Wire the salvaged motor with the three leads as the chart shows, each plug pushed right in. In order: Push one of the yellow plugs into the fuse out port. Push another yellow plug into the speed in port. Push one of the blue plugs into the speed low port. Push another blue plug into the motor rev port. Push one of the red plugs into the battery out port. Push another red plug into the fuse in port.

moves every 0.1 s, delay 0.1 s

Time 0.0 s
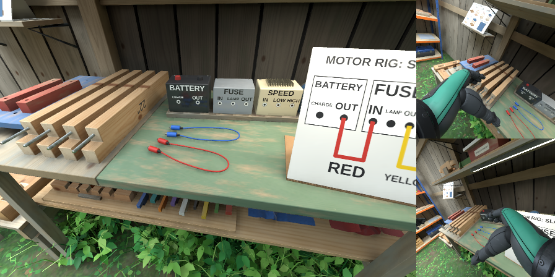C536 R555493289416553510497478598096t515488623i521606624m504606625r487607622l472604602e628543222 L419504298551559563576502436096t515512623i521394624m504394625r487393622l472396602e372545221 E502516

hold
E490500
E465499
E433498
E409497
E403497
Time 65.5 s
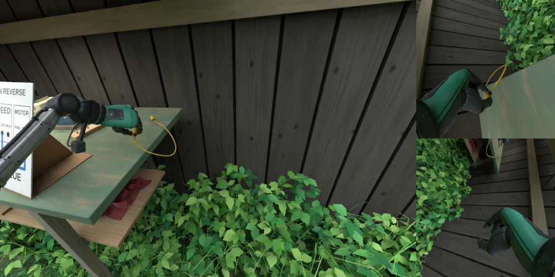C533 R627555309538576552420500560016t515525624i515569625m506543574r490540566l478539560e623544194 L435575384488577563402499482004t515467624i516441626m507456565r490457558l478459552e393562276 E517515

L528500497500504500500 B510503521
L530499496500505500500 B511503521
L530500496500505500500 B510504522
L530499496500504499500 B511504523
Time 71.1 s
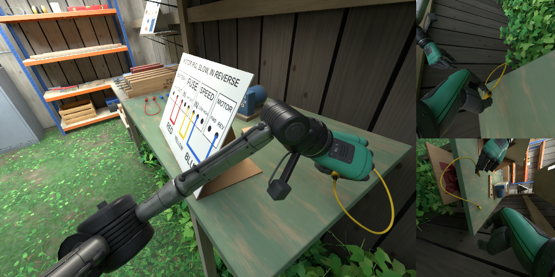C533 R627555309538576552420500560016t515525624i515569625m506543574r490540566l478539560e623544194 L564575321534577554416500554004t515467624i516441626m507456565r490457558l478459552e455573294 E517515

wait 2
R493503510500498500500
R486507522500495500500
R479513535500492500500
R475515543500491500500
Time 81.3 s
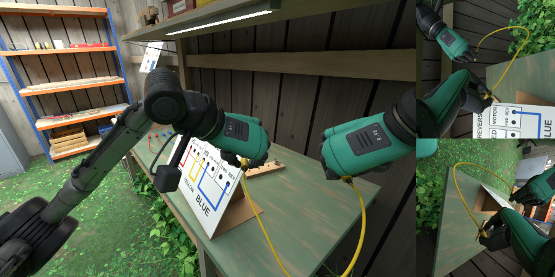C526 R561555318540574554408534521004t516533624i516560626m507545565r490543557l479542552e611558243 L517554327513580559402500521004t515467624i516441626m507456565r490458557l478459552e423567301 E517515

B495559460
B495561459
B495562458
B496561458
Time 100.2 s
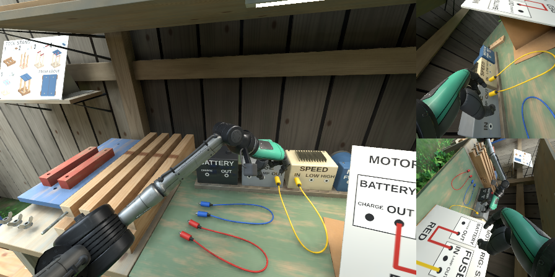C526 R586546297532578554414500550016t516525624i515569625m507543574r490540566l479539559e624544194 L544587362519594527404523486031t516485624i515421625m506456574r490459564l478460558e447574302 E517515

L481491491475482487500l500500501
L481491491475482488500l500501501
R500500500 L480492489474482488500
L479493489474482488500
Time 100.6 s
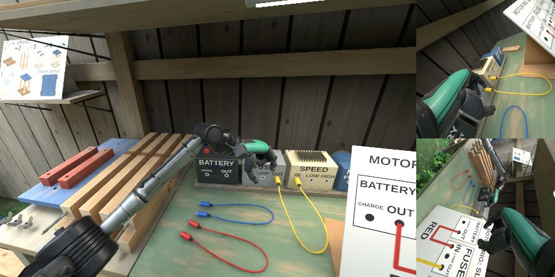C526 R586546296531579553414500551016t516525624i515569625m507543574r490540566l479539559e624543193 L536582356536593496419529449031t516485624i515421625m506456574r490459566l479461559e437580298 E517515

L478495488474483489500
L477497488473484491500
L475499488472484492500
L475500487471484492500
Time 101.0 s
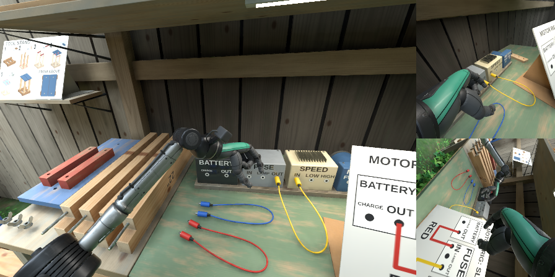C526 R586546296531579553414500551016t516525624i515569625m507543574r490540566l479539559e624543193 L527580350553581473439515422031t516485624i515421625m506456574r490459566l479461560e429585293 E517515

L474501487471484492500
L474501487472484492500
L474501486472484492500
L475502486472485492500
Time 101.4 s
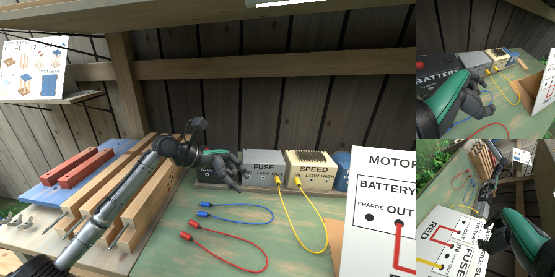C526 R586546296531579553414500551016t516525624i515569625m507543574r490540566l479539559e624543193 L517580345570559459459486410031t516485624i515421625m506456574r490459566l479461560e421590285 E517515

L477502486474486493500
L480501488477488494500
L484501490482491495500
L488501493487493496500
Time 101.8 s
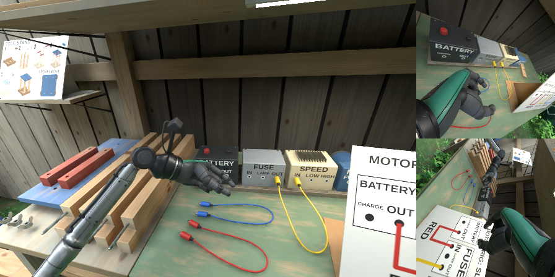C526 R586546296531579553414500551016t516525624i515569625m507543574r490540566l479539559e624543193 L508580339583536457474457413031t516485624i515421625m506456574r490459566l479461560e414593278 E517515

L494500496493497498500
hold
hold
L500500500500500500500
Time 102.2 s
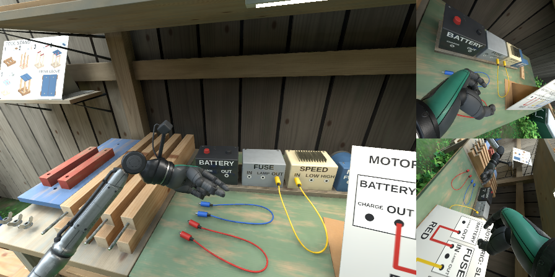C526 R586546296532579553414500551016t516525624i515569625m507543574r490540566l479539559e624543193 L506580338585530458476450416031t516485624i515421625m506456574r490459566l479461560e413593276 E517515

hold
hold
B501497499
B502487497
B504472494
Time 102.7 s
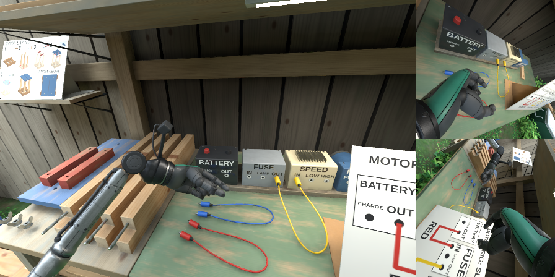C526 R587545296532579553414501551016t516525624i515569625m507543574r490540566l479539559e626543193 L506580338586530458476451416031t516485624i515421625m506456574r490459566l479461560e415593276 E517515

B505458491
B507448488
B507443487
B507442487
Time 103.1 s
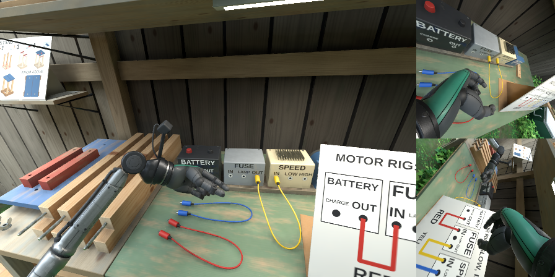C526 R586546296532579553414501551016t516525624i515569625m507543574r490540566l479539559e624543193 L506580338585530458476450416031t516485624i515421625m506456574r490459566l479461560e413593276 E517516

B507446488
B506454490
B505466493
B503480496
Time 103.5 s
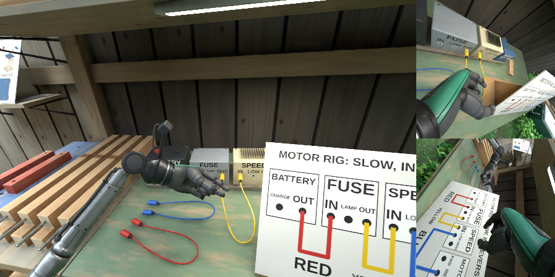C526 R586546296531579553414500551016t516525624i515569625m507543574r490540566l479539559e624543193 L506580338585531458476450416031t516485624i515421625m506456574r490459566l479461560e413593276 E517515

hold
hold
hold
hold
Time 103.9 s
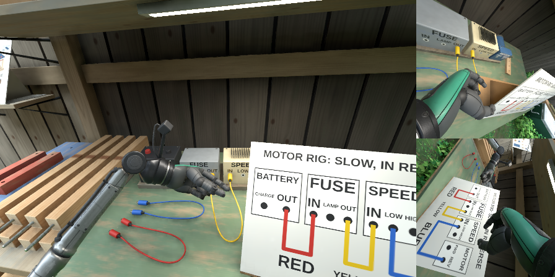C526 R586546296531579553414500551016t516525624i515569625m507543574r490540566l479539559e624543193 L506580338585530458476450416031t516485624i515421625m506456574r490459566l479461560e413593276 E517515

hold
hold
hold
hold
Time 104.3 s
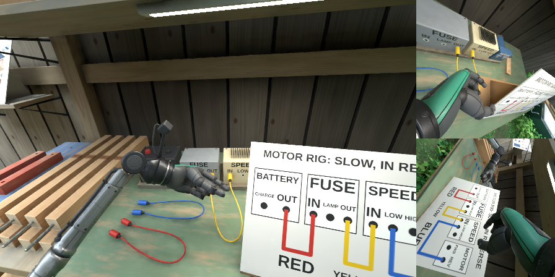C526 R586546296531579553414500551016t516525624i515569625m507543574r490540566l479539559e624543193 L506580338585530458476450416031t516485624i515421625m506456574r490459566l479461560e413593276 E517515

E492501
E468505
E434510
E404515
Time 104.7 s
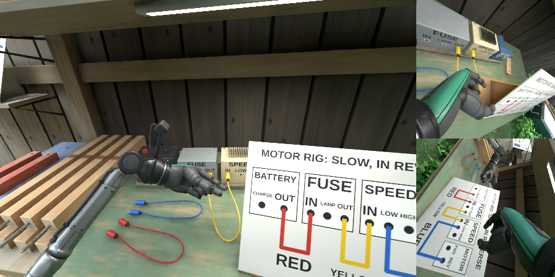C526 R584546299530579554412500548016t516525624i515569625m507543574r490540566l479539559e625543197 L502579338587530460479450416031t516485624i515421625m506456574r490459566l479461560e411593274 E515516

E388517
E393516
E418513
hold
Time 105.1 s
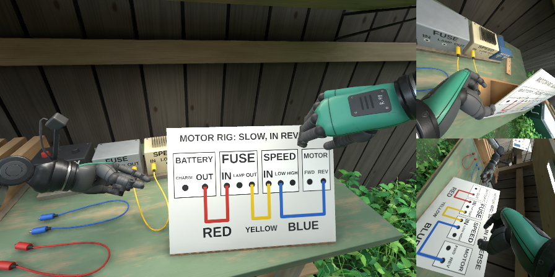C530 R548544326506579561400500509016t516525624i515569625m507543574r490540566l479539559e626541249 L457578330595530498514450414031t516485624i515421625m506456574r490459566l479461560e399591235 E492519

hold
hold
hold
hold
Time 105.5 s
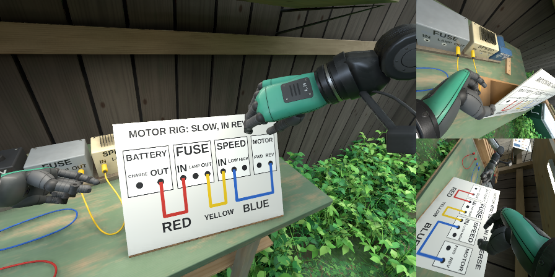C531 R531543333496579561400500493016t516525624i515569625m507543574r490540566l479539559e620541269 L441577321594530514528450418031t516485624i515421625m506456574r490459566l479461560e399591218 E482521

hold
hold
L509500502
L518500504500501500500
L523500506
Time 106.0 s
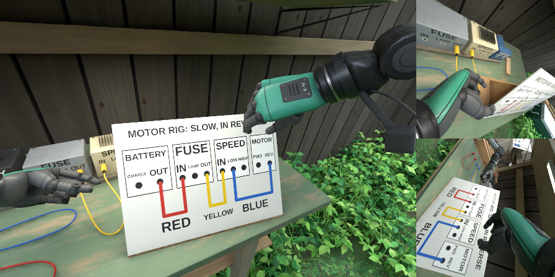C531 R530543333496579561400500493016t516525624i515569625m507543574r490540566l479539559e620541270 L443577322594530514528450418031t516485624i515421625m506456574r490459566l479461560e400591218 E482521

L524501506500501500500
L524501506
L523501506500501499500
L521501505
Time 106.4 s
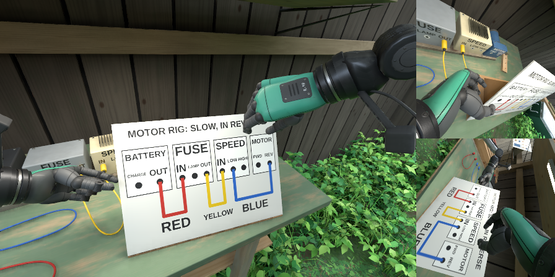C531 R530543333496579561400500493016t516525624i515569625m507543574r490540566l479539559e620541270 L454578325595530512526450417031t516485624i515421625m506456574r490459566l479461560e403593223 E482521

L518501504500501500500
L511500503
hold
L500499500
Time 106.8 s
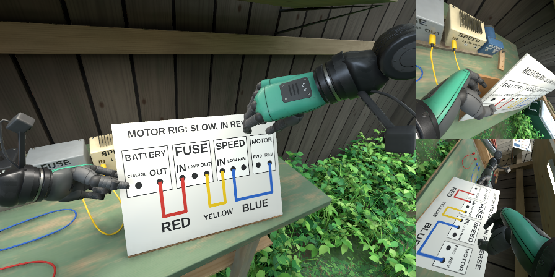C531 R530543333496579561400500493016t516525624i515569625m507543574r490540566l479539559e620541270 L459578326595530511525450417031t516485624i515421625m506456574r490459566l479461560e405593226 E482521

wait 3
Lt500495500i500505500
hold
Li500504500
Lt500497500i500504500
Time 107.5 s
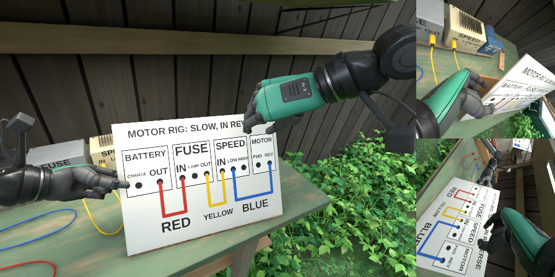C531 R530543333496579561400500493016t516525624i515569625m507543574r490540566l479539559e620541270 L459578326595530511525450417024t516481624i515426625m506456574r490459566l479461560e405593226 E482521

Lt500497500i500504500
Li500504500
Lt499497500i499504500
Li499504500
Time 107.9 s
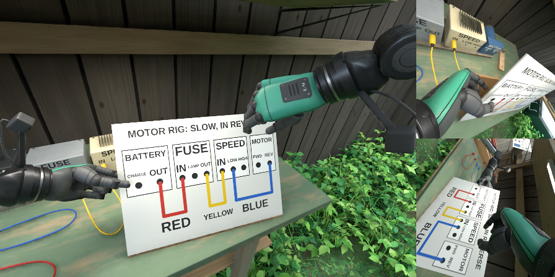C531 R530543333496579561400500493016t516525624i515569625m507543574r490540566l479539559e620541270 L459578326595530511525450417020t516478624i515430625m506456574r490459566l479461560e405593226 E482521

Lt500497500i500505500
Lt500497500i500505500
Lt500497500i500505500
Lt500497500i501505500
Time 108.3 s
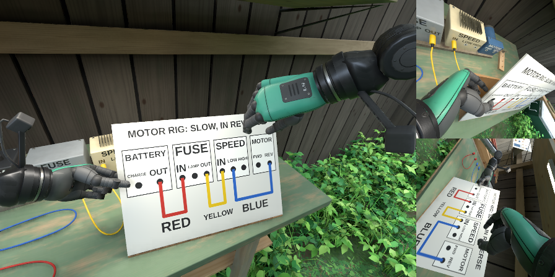C531 R530543333496579561400500493016t516525624i515569625m507543574r490540566l479539559e620541270 L459578326595530511525450417013t515474624i515436625m506456574r490459566l479461560e405593226 E482521

Lt500497500i501505500
Lt500497500i501505500
Lt500497500i500505500
Lt500497500i500505500
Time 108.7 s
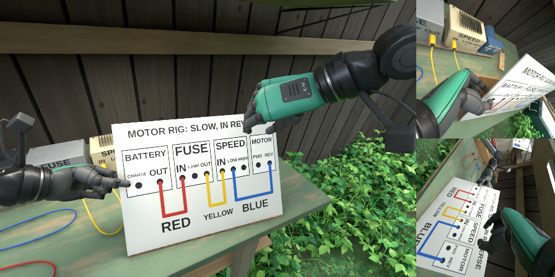C531 R530543333496579561400500493016t516525624i515569625m507543574r490540566l479539559e620541270 L459578326595530511525450417008t515471624i516441626m506456574r490459566l479461560e405593226 E482521

Lt500496500i501505500
Li501505500
Lt500496500i501505499
Lt500496500i500503499
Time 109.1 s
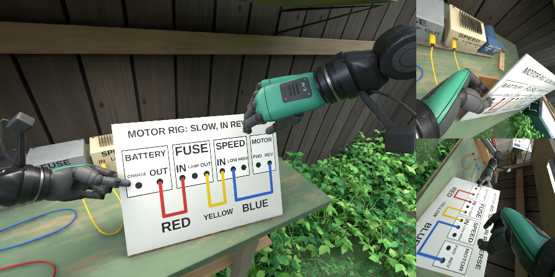C531 R530543333496579561400500493016t516525624i515569625m507543574r490540566l479539559e620541270 L459578326595530511525450417001t515468624i517447626m506456574r490459566l479461560e405593226 E482521

Lt500498501
Lt500495498i500506498l500500499
Lt501485495i502515494m500500497r500500497l501499498
Lt503476489i505524488l501500497
Lt502475489i503524486m500500497r500500497l501500497
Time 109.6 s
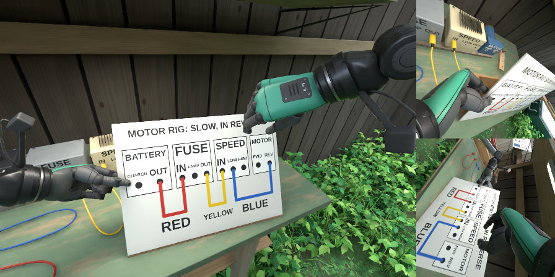C531 R530543333496579561400500493016t516525624i515569625m507543574r490540566l479539559e620540270 L459578326595530511525450417000t516465624i521452625m506456572r490459564l479461558e405593226 E482521

Lt502474489i501525486m500500497r500500497
Lm500500497l500500498
Lm500500497r500500497l500500498
Lm500500497l500499498
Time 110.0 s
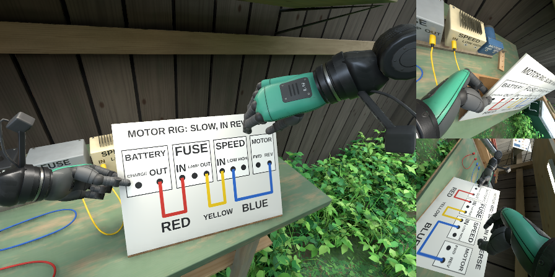C531 R530543333496579561400500493016t516525624i515569625m507543574r490540566l479539559e620541270 L459578326595530511525450417000t515464624i517453624m506456569r490460561l479461555e405593226 E482521

L506500502m500500497r500500497l500499498
L517500506
L527501510t504474489i505524487m500500497r499499498l500499498
L532501513
